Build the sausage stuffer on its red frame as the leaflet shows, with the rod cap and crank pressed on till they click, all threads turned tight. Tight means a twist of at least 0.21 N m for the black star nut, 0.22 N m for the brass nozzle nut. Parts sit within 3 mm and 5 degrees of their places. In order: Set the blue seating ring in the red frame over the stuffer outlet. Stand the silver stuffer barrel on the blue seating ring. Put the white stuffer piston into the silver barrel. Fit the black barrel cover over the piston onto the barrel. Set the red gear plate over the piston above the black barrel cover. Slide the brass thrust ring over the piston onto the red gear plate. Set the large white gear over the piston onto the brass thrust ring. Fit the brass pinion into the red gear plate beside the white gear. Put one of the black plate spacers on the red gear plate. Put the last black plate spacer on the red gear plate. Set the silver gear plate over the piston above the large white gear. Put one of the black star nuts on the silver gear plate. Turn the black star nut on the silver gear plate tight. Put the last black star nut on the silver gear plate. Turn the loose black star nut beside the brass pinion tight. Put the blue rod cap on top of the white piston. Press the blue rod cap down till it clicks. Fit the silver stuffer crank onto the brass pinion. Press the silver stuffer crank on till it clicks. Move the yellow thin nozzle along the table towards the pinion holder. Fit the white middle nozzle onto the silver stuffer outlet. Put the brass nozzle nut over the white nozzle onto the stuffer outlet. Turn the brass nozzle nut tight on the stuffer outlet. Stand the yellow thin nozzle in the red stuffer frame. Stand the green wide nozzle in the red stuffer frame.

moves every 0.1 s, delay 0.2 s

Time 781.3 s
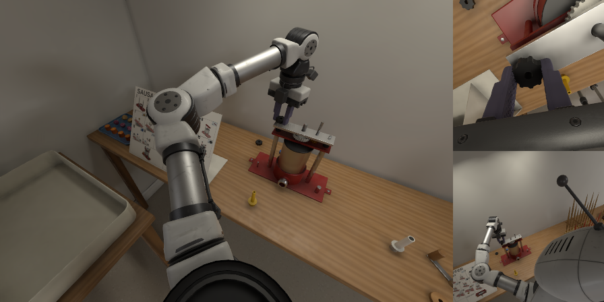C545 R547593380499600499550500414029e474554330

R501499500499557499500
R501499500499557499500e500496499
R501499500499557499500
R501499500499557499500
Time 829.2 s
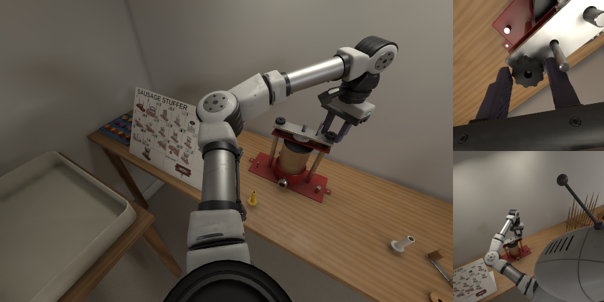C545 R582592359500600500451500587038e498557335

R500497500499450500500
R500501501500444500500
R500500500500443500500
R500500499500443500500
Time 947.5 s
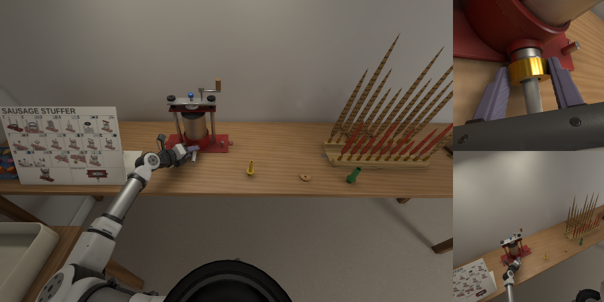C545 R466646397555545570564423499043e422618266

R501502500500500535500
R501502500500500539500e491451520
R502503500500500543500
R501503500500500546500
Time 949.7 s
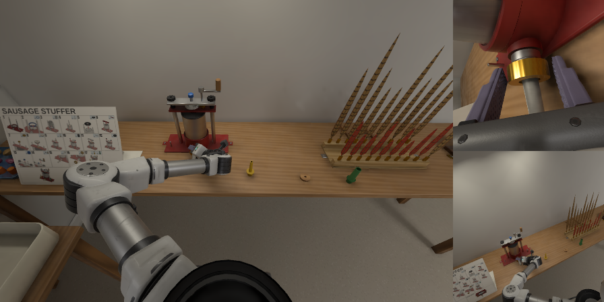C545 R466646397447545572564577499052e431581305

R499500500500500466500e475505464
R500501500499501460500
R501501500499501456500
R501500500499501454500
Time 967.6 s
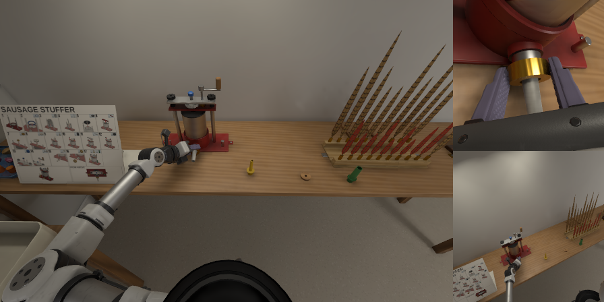C545 R466645398539559571584445499045e416598270

R503503500500501543500
R502503500500501545500
R502502500500501546500
R501501500500500545500e522478547
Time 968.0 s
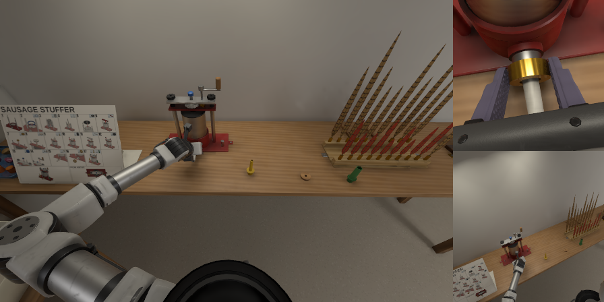C545 R466644398497570571600505499045e418584282

R501500500500500543500
R501500500500500538500
R501499500500500533500
R501499500500500522500
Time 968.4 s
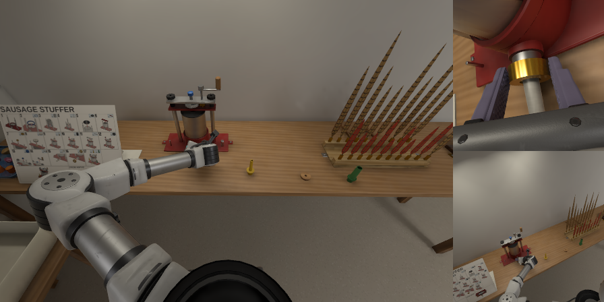C545 R466644398457555572578562499044e427576300

R501499500500500510500
hold
hold
R501499500500500501510
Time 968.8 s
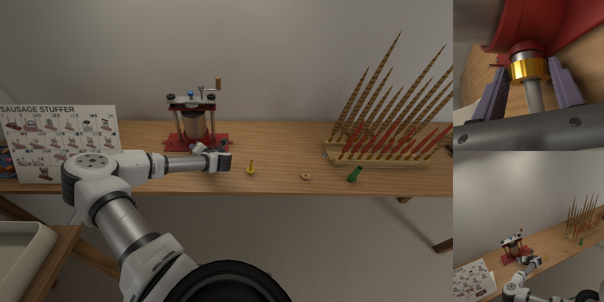C545 R466644398447545572565576499044e432576306

R501499500500500501507
R501499500500500500500
hold
R499500500500500496500
R499501500500500486500
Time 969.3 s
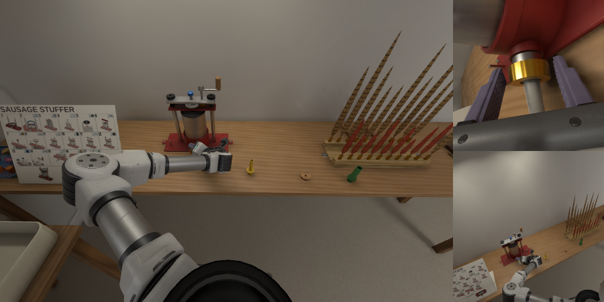C545 R466644398447545572564576499053e433576307

R499501500499500474500
R500501500499500465500e473507463
R501501500499501459500
R501502500500501455500
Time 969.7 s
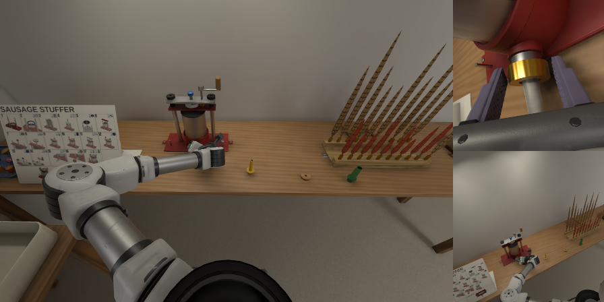C545 R466645398464561571586552499051e425578297

R500502500500501453500e479520455
R500501500499501452500
R501499499499501452500e490525466
R500498500500500454500e497549468
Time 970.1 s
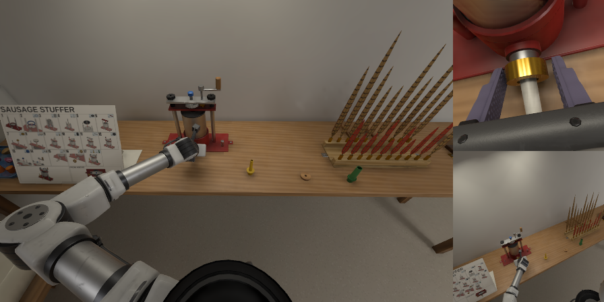C545 R467645398510571570599488498051e416585279

R499498501500500458500e506565473
R499499500500500463500
R500499499500501471460
R500500499500501484460
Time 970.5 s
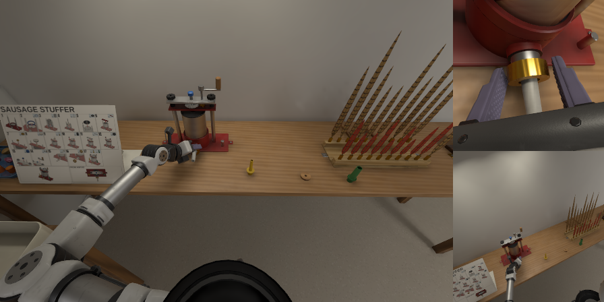C545 R466644398548553570575433499051e418608268

R501500500500500494460
hold
hold
R501499500500501500490
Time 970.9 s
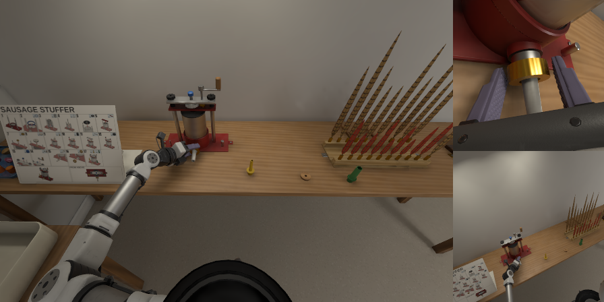C545 R466645398555545570564423499044e421615266

R501499500500501504490
R501500500501500515490
R502500500501500527500
R502501500500500535500e487437519
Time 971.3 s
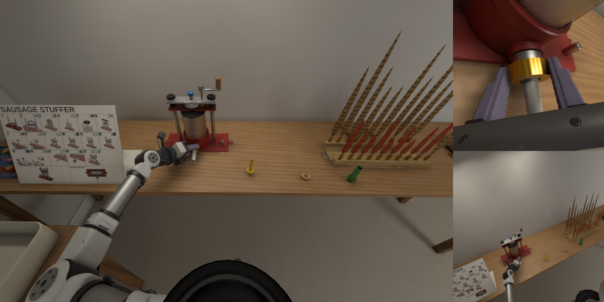C545 R466645398553548570567426499043e420614267

R503502500500501540500
R503502500500501543500
R502502500500501544500
R502502500500501545500
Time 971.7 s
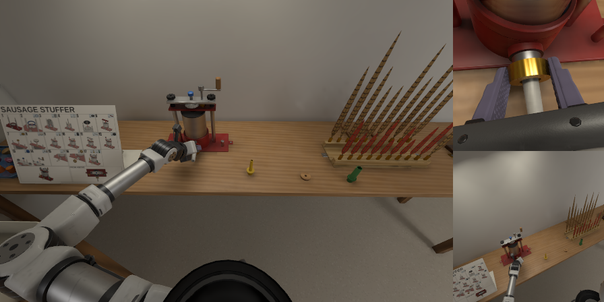C545 R466644398515569571598479500043e416588277

R501501500500501546500
R501501500500501545500
R501500500500500541500e526483545
R501499500499500536500
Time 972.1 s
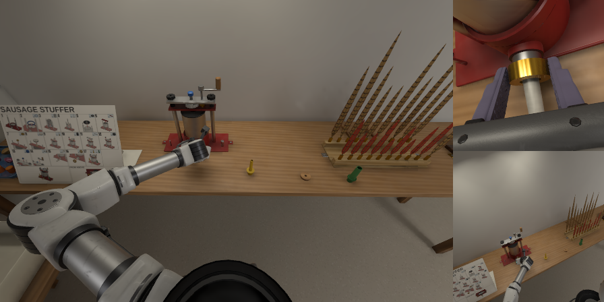C545 R466644398475565571593536499043e420582288

R501499500500500529500
R501499500500500517500
hold
R501499500500500501500
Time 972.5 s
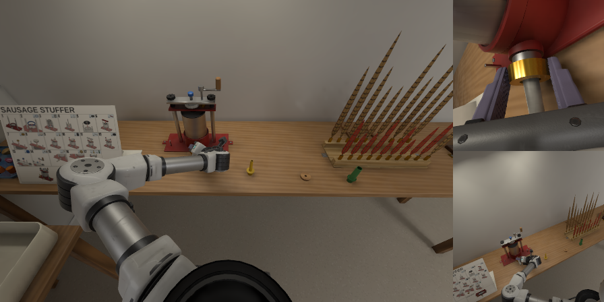C545 R466645398447546572565576499043e432577306

hold
R501499500500500501510
R501499500500500500509
hold
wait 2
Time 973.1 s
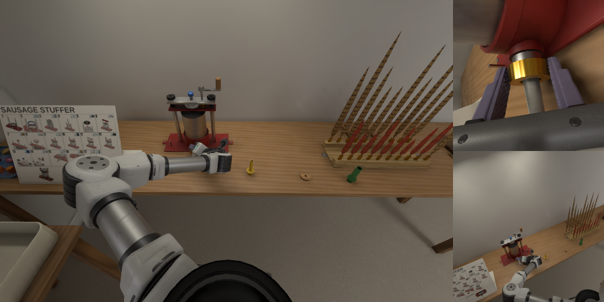C545 R466644398447545572565576500053e432577306

hold
R499500500499500498500
R499501500499500487500
R499501500500500475500
R499501499500500465500
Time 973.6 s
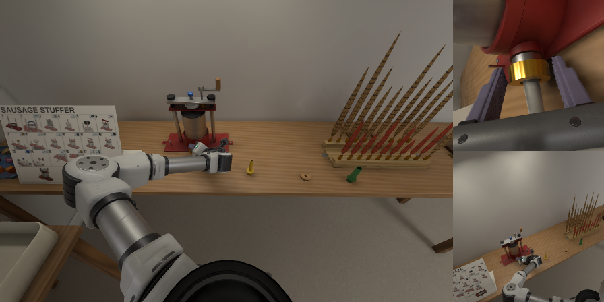C545 R466644398449547571567574499052e430577304

R500501500500501460500e473512457
R501501500499501456500
R502501500499501453500
R501500500499501452500e484519459
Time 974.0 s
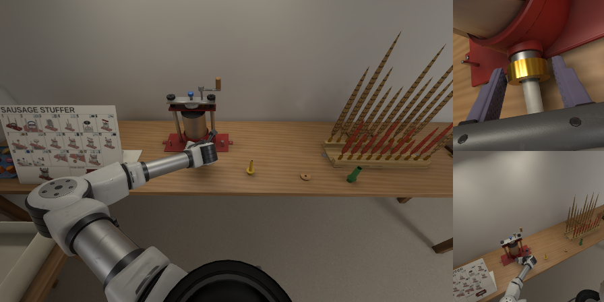C545 R466644398478567571595532499052e420582288

R500500500500501452500e490529463
R499499500500500454500e497543469
R499499500500500457500
R499499501500500463500e511557482
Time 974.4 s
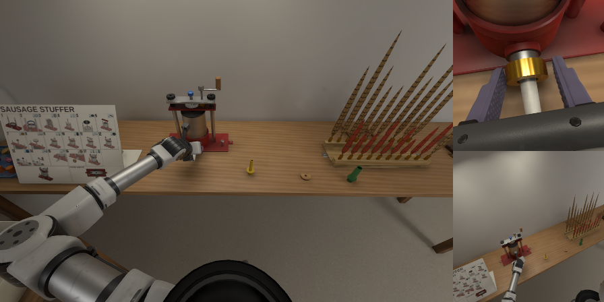C545 R467645398520569570596473498052e416590276

R500499500500500470460
R501500499500501482460
R501499500501501493460
R501499500500501499460
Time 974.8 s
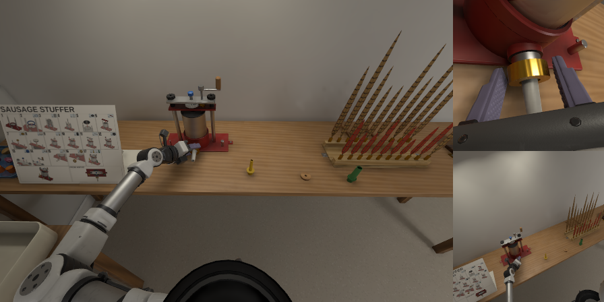C545 R466644398554547570566425499050e420614267

R501499500500500503490
R502500500500500514490
R502500500501500525490
R502501500500500534500
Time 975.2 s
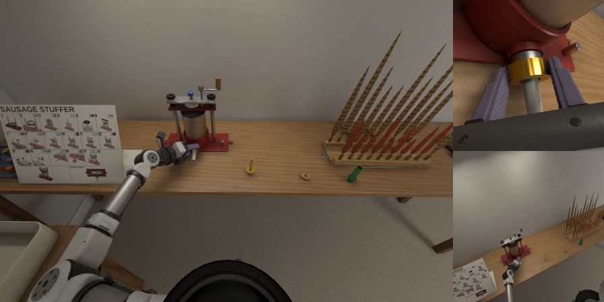C545 R466644398554547570567426499044e419611267

R503502500500501538500e494443523
R503502500500501541500
R503502500500501544500
R502502500500500546500
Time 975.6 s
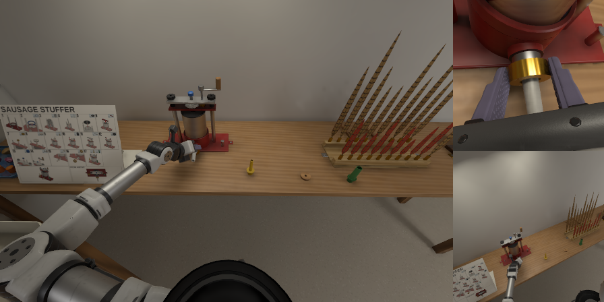C545 R466645398524567570594467499044e416589276

R502501500500500546500
R501501500500500544500e523479545
R501500500500500542500
R501499500500500538500
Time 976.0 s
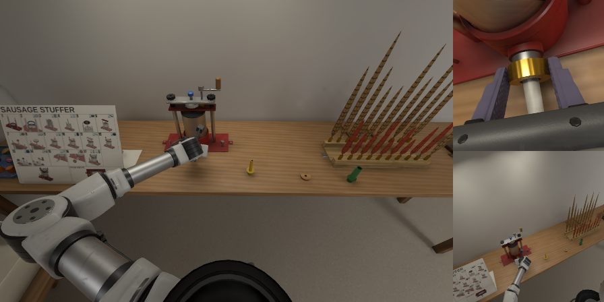C545 R466645398483568571597525499044e420582288

R501499500500500532500
R501498500500500520500
hold
hold
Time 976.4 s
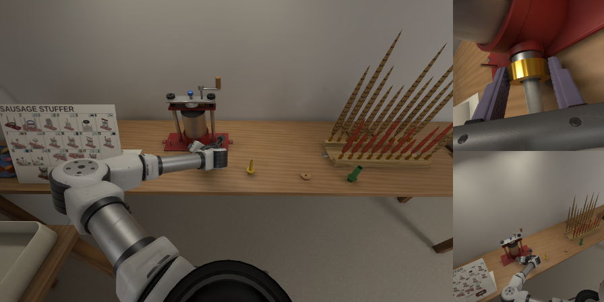C545 R466644398448547571566575499044e432576306

R501498500501501500510
R501498500501501500508
hold
hold
